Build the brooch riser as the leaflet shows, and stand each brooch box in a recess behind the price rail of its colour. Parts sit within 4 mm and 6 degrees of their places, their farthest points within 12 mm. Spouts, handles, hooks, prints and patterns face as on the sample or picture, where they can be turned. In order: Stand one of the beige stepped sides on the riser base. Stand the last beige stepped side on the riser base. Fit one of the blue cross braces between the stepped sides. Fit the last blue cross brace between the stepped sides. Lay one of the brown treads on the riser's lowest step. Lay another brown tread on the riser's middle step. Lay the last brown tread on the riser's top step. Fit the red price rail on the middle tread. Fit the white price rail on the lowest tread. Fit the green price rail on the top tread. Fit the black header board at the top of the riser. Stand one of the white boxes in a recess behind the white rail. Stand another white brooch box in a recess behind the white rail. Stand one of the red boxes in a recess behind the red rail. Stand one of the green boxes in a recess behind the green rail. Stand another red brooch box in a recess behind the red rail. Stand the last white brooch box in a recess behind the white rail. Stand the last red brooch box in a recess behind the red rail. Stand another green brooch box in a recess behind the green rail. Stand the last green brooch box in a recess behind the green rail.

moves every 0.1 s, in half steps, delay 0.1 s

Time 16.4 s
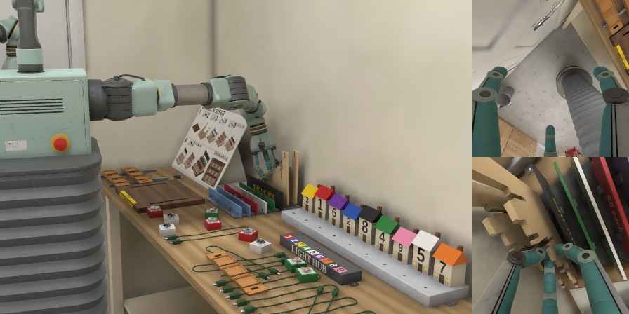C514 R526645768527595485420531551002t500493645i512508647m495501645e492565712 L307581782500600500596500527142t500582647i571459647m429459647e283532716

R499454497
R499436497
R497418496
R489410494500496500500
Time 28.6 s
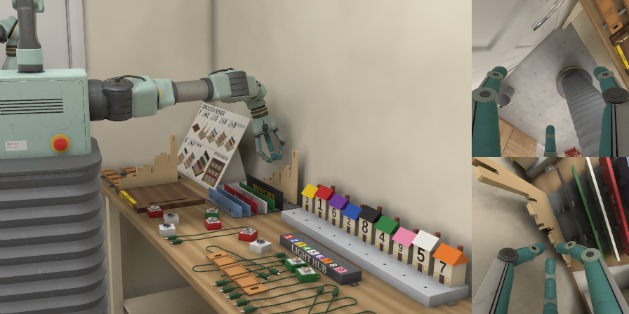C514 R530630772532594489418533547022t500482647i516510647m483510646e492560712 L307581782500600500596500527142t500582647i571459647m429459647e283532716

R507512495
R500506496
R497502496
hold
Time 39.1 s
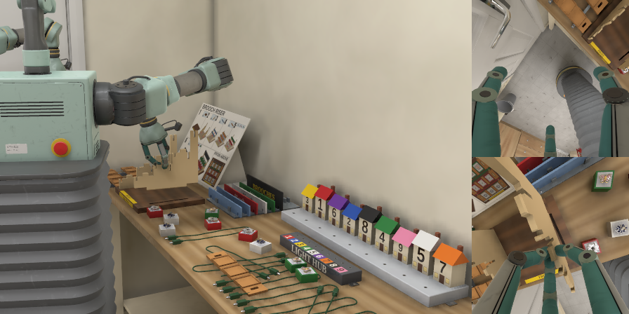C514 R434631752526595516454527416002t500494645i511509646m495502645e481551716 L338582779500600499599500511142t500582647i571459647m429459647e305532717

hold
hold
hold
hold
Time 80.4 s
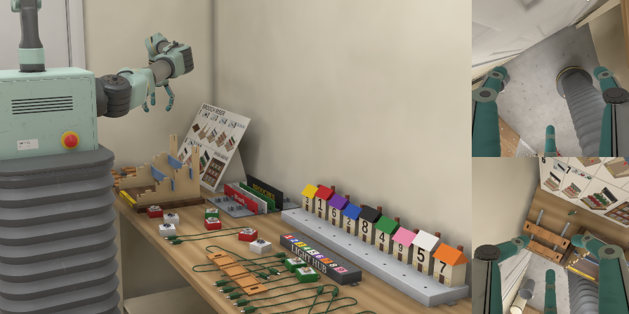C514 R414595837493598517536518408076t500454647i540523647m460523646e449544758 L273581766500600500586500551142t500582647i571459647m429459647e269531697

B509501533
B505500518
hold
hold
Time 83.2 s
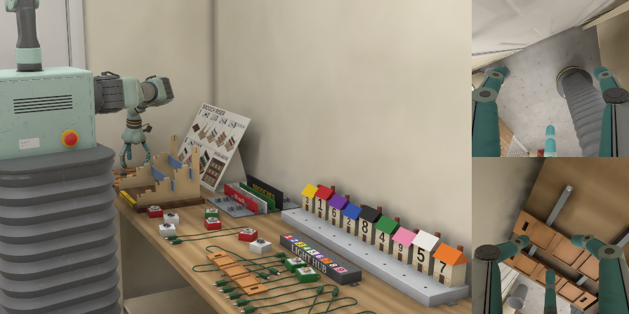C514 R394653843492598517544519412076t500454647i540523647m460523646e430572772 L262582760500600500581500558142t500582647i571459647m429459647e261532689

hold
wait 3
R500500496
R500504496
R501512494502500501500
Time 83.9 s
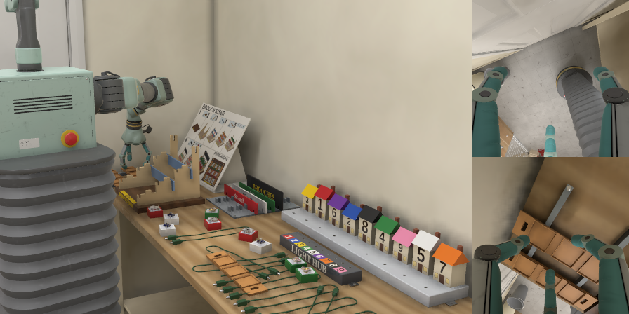C514 R394653843492598517544519412076t500454647i540523647m460523646e429573772 L262582760500600500581500558142t500582647i571459647m429459647e261532689

R501518494
R501524494
R500526496502500501500
R500524496
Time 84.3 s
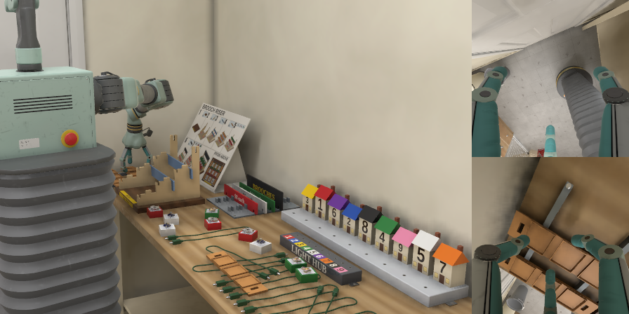C514 R394657843491598518544520412076t500454647i540523647m460523646e429575772 L262582760500600500581500558142t500582647i571459647m429459647e261532690

R498522495
R500514496
R500510496
hold
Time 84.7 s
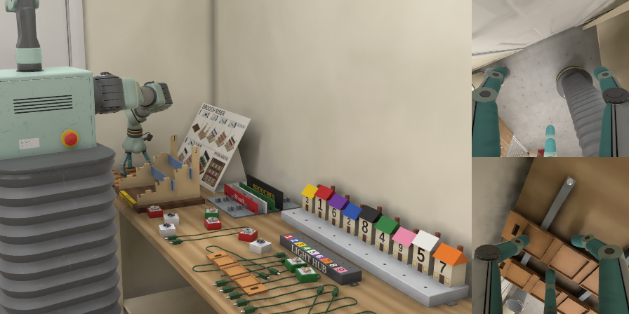C514 R394661843491598518544520412076t500454647i540523647m460523646e428577772 L262582760500600500581500558142t500582647i571459647m429459647e261532690

hold
hold
Rt500505500i496498500m503498500
Rt500507500i494497500m506497500
Rt500504499i495497499m505497499
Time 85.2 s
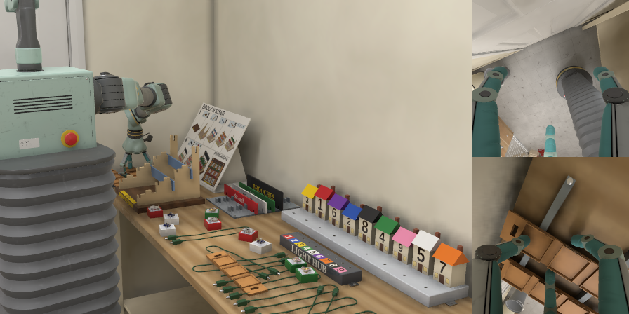C514 R394662843491598518544520412073t500457647i539522647m462522646e428578772 L262582760500600500581500558142t500582647i571459647m429459647e261532690

Rt500503500i498499500m502499500
Rt500505500i496497500m504498500
hold
Ri496498500m504498500
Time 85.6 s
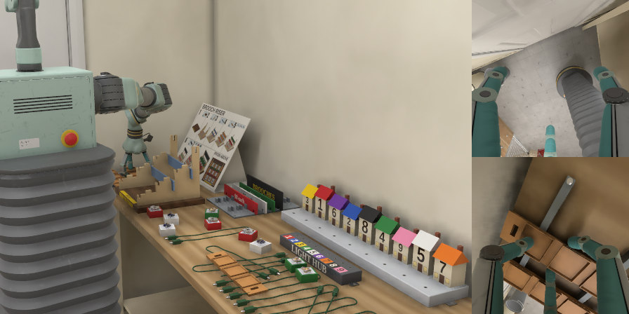C514 R394662843491598518544520412061t500463647i534519647m466520646e428578772 L262582760500600500581500558142t500582647i571459647m429459647e261532690

Rt500502499i497499499
Rt500502499i496498499m503498499
R500488496
R498478495
R498454495
R498432495
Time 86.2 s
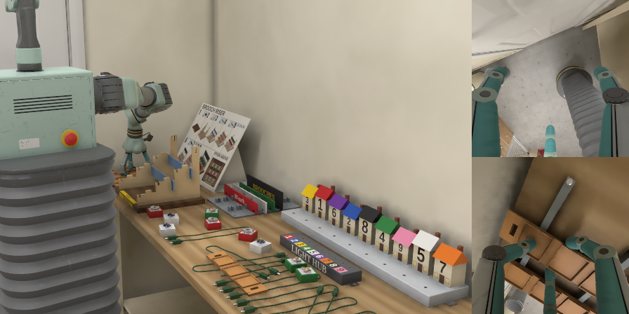C514 R394661843491598518544520412057t500466646i532518646m467518646e428577772 L262582760500600500581500558142t500582647i571459647m429459647e261532690

R500402496
R500380496
R501364494
R501362489
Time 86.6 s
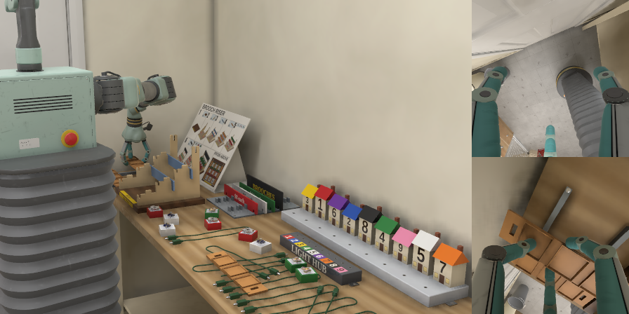C514 R394648843491598518544520412056t500466646i532518646m467518646e432570771 L262582760500600500581500558142t500582647i571459647m429459647e261532689

R502378474
R506402454
R511440422498500499500
R516474396e577482461
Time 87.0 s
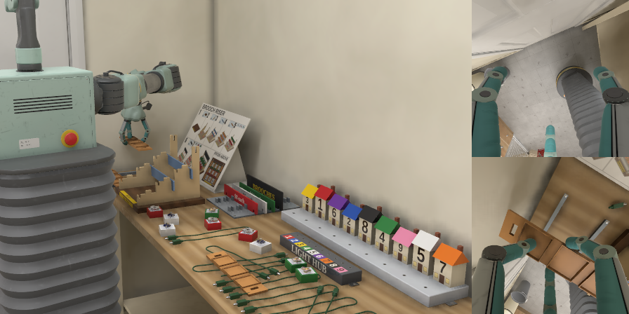C514 R395627840491598518544520412056t500466646i532517646m467518646e438560769 L262582760500600500581500558142t500582647i571459647m429459647e261532689

R518500374
R519514363496500498500
R518520358
R518522356
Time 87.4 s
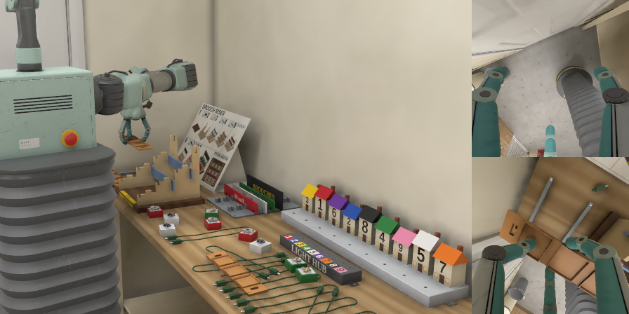C514 R398625822491598518544520412056t500466646i532517646m467518646e453558761 L262581760500600500581500558142t500582647i571459647m429459647e261532690

R518522356
R518522356496500500500
R518522356
R518524361
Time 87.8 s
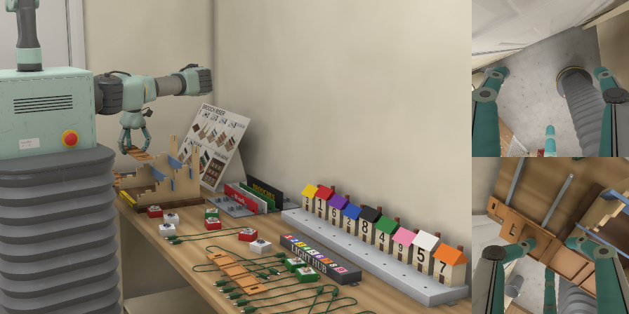C514 R401630799492598517544519412056t500466646i532517646m467518646e466562752 L262582760500600500581500558142t500582647i571459647m429459647e262532690

R517530376
R514538395
R509544426498500499500
R504546453
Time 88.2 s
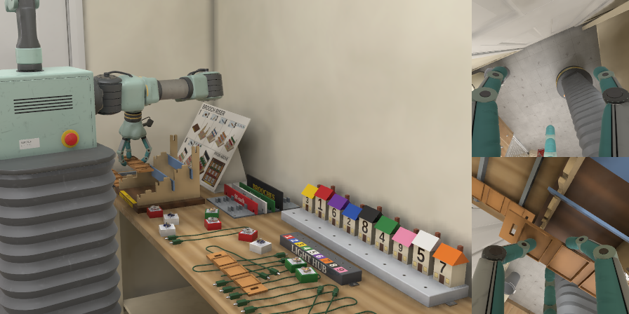C514 R404635778492598516544518412056t500466646i532517646m467518646e474564743 L262581760500600500581500558142t500582647i571459647m429459647e262532690

R503538477
R501528489
R500516496
R499510497
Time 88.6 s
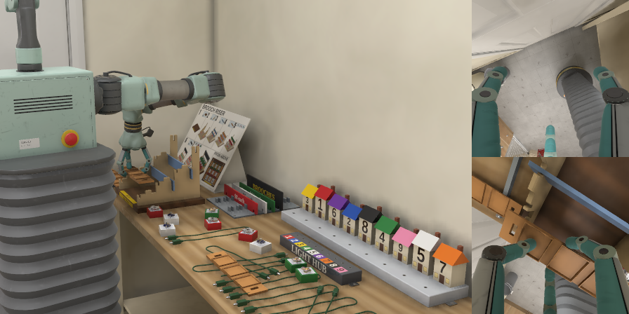C514 R405642772493599515544517412056t500466646i532517646m467518646e474565743 L262582760500600500581500558142t500582647i571459647m429459647e262532690

hold
hold
hold
hold
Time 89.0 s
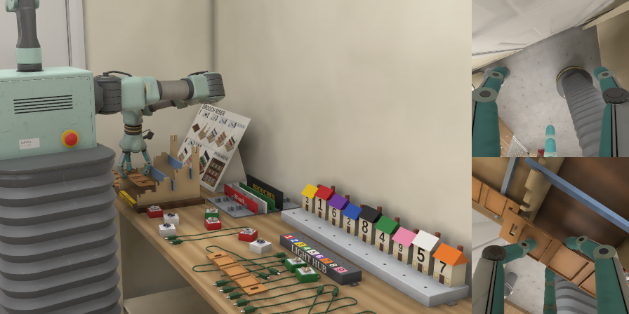C514 R405644772493599515544517412056t500466646i532517646m467518646e474565743 L262582760500600500581500558142t500582647i571459647m429459647e262532690

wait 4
R503498499
R504500500
R509504500502502501500
R511508501504500502500
R513510500
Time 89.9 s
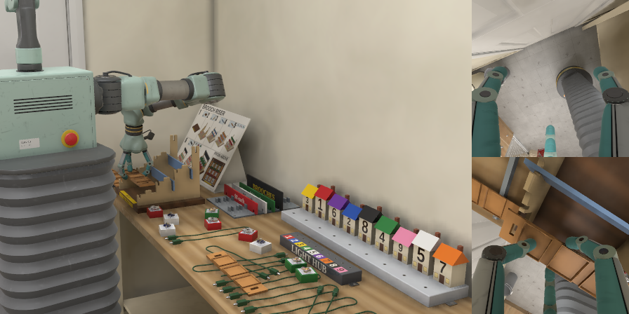C514 R406645773492598516543517412056t500466646i532517646m467518646e474565743 L262582760500600500581500558142t500582647i571459647m429459647e262532690

R512512499504500502500
R507510499
hold
hold
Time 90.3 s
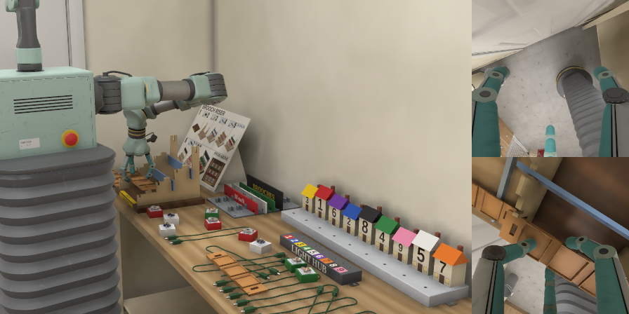C514 R407647773491598517543519412056t500466646i532517646m467518646e475566741 L262582760500600500581500558142t500582647i571459647m429459647e262532690

R499498497
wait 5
R499498497
hold
R499502497
R500504496502500501500
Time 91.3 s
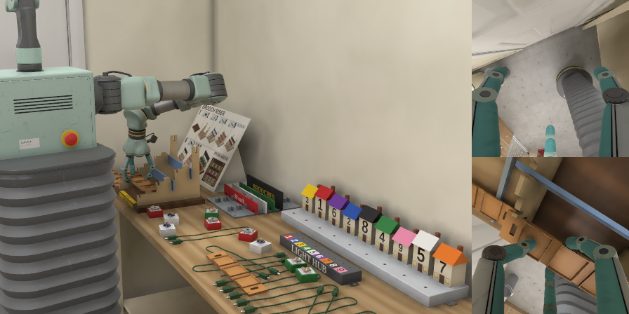C514 R407647773491598517543519412056t500466646i532517646m467518646e475566741 L262582760500600500581500558142t500582647i571459647m429459647e262532690

R500508496
R498510495
R497512496
R499512497
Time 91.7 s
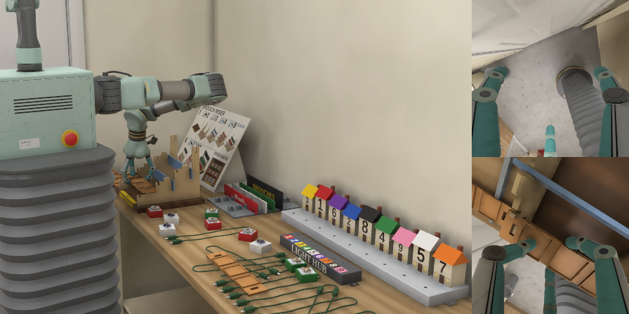C514 R407649773491598518543520412056t500466646i532517646m467518646e475566741 L262582760500600500581500558142t500582647i571459647m429459647e262532690

R499508497
R499504497
R499502497
hold
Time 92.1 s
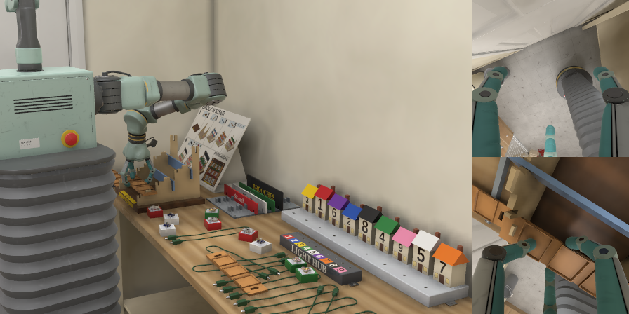C514 R407651773491598518543520412056t500466646i532517646m467518646e475566742 L262582760500600500581500558142t500582647i571459647m429459647e262532690

hold
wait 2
Rt500499501i498500500m502500500
Rt500495501i502502500m498502500
Rt500490501i506505500m494504500
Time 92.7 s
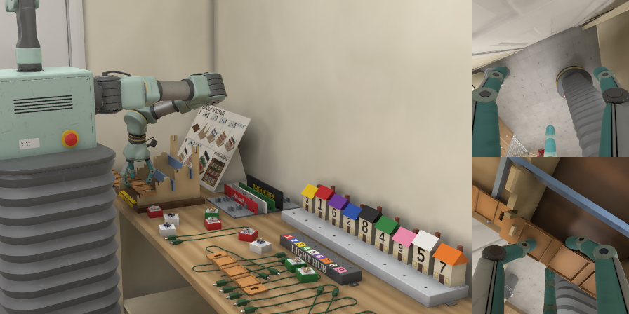C514 R407651773491598518543521412057t500466646i533518646m467518646e475566742 L262582760500600500581500558142t500582647i571459647m429459647e262532690

Rt500488500i507505500m493505500
Rt500490500
Rt500495500
Rt500499500
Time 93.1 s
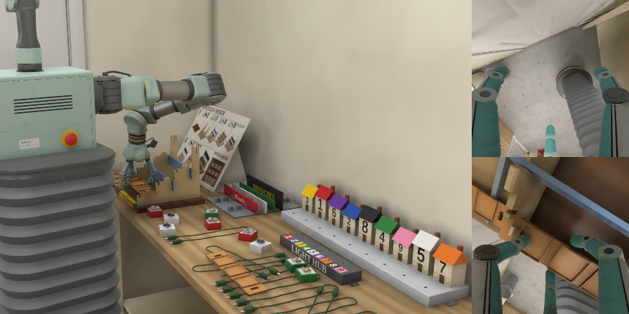C514 R407652773491598518543520412075t500454646i539522646m461523646e474566742 L262582760500600500581500558142t500582647i571459647m429459647e262532690

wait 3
R501496498
R501494498
R499484497
R499470497
R499444497
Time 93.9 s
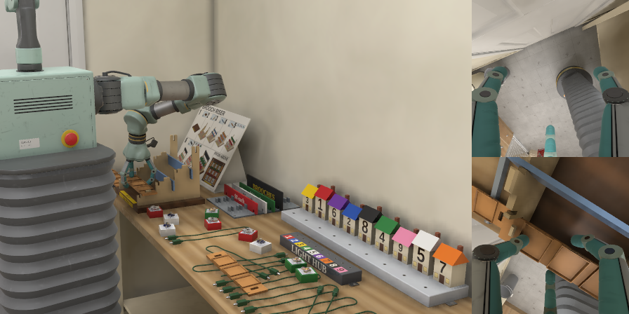C514 R407651773491598518543520412076t500453646i540523646m460523646e475566742 L262582760500600500581500558142t500582647i571459647m429459647e262532690

R498418499
R494406508
R485410524
R472436546
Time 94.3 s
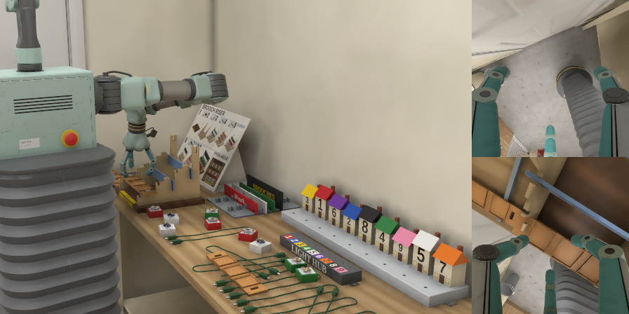C514 R407640774491598518543520412076t500453646i540523646m460523646e477565739 L262582760500600500581500558142t500582647i571459647m429459647e262532690

R457470574
R446502596498500499500e429488580 Le506504505
R437524612e414486588
R435534617
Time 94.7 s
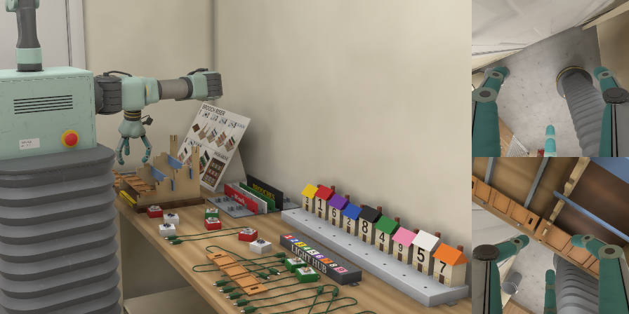C514 R401633784491598517543520412076t500453646i540523646m460523646e471564747 L262581760500600500581500558142t500582647i571459647m429459647e262532690

R435536620
R435538617
R434538619
R435538617
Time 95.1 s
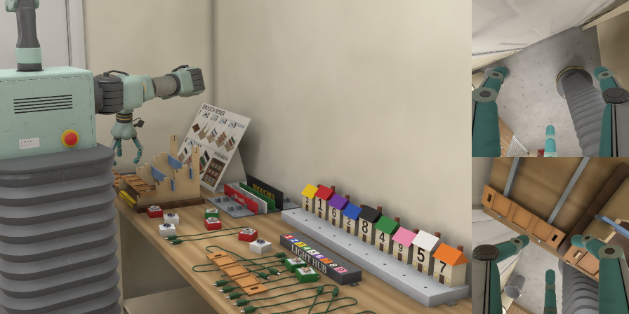C514 R390640804491598516543519412076t500453646i540523646m460523646e455563760 L262582760500600500581500558142t500582647i571459647m429459647e261532690

R435538615501500498500
R442536603
R451534585
R467530559
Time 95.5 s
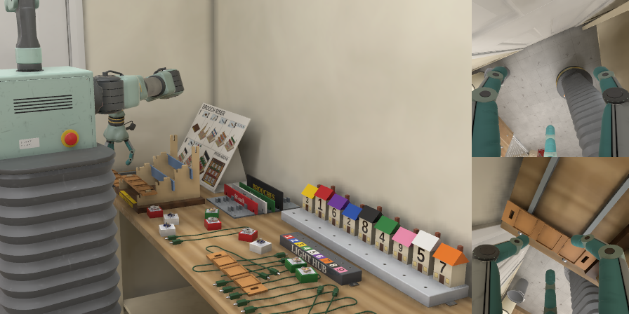C514 R380647824492598516544518412076t500453646i540523646m460523646e436566770 L262582760500600500581500558142t500582647i571459647m429459647e261532690

R482526534
R493520514
R498512504
hold
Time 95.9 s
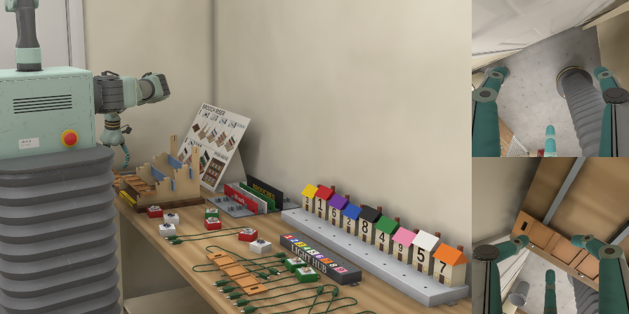C514 R375652832492598516544518412076t500453646i540523646m460523646e426570773 L262582760500600500581500558142t500582647i571459647m429459647e261531689

hold
R497498496
hold
hold
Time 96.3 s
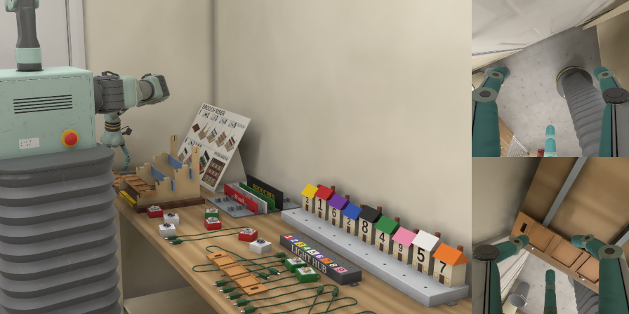C514 R375653832492598517543518412076t500453646i540523646m460523646e426571773 L262581760500600500581500558142t500582647i571459647m429459647e261531690

hold
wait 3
R501494494
hold
hold
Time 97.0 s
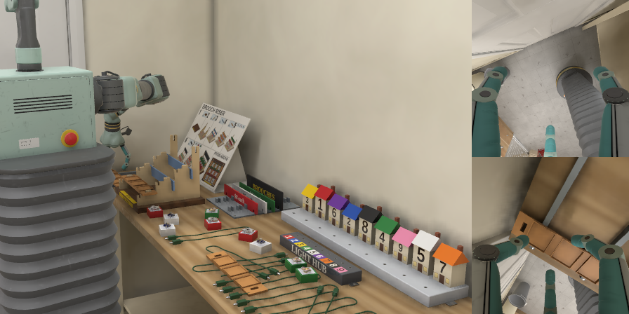C514 R375653832492598517543519412076t500453646i540523646m460523646e426571773 L262582760500600500581500558142t500582647i571459647m429459647e261531690

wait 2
R499500497
R499504497
R498512495502502501500
R498518495e488508501
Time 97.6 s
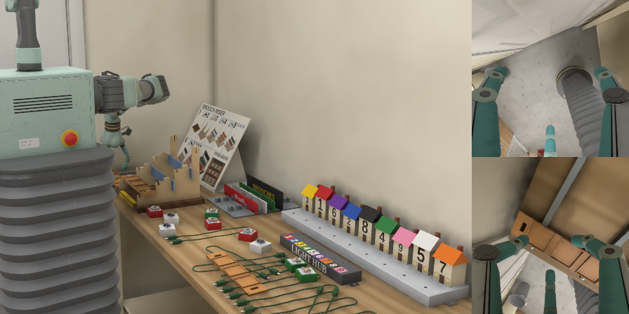C514 R375653832492598517543519412076t500453646i540523646m460523646e426571773 L262582760500600500581500558142t500582647i571459647m429459647e261531690

R498524495
R498526495502500501500
R500526496
R500522496
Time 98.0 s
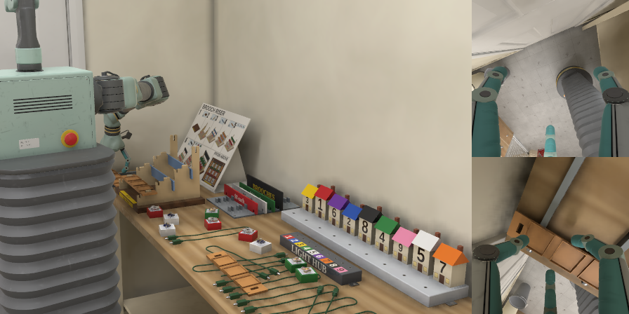C514 R375657832492598517543519412076t500453646i540523646m460523646e425572773 L262582760500600500581500558142t500582647i571459647m429459647e261532690

R500516496
R499508497
hold
hold
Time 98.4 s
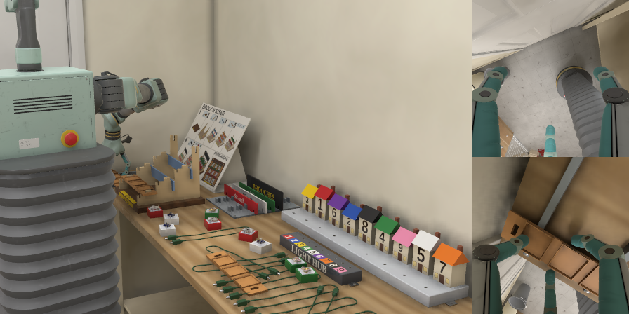C514 R375661832491598518543520412076t500453646i540523646m460523646e424574773 L262582760500600500581500558142t500582647i571459647m429459647e261532690

hold
Rt500504500i496498500m504498500
Rt500511500i491495500m509495500
Rt500503500i495498500m505497500
Rt500502500i498499500m502499500
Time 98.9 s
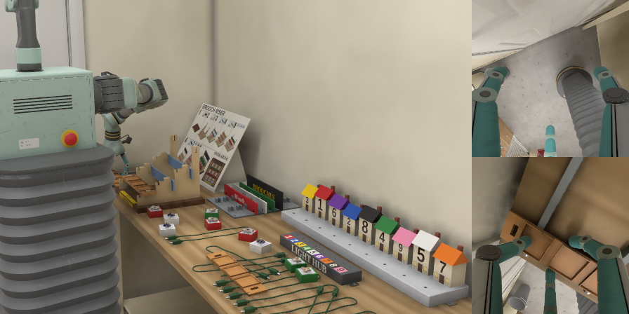C514 R375661832491598518543520412065t500460646i535520647m465520646e424574773 L262582760500600500581500558142t500582647i571459647m429459647e261532690

Rt500501500i499500500m500500501
Rt500505499i495497499m504498499
Rt500503500i497498500m503498500
Rt500501500
R500496496t500501500i497498499m504498499
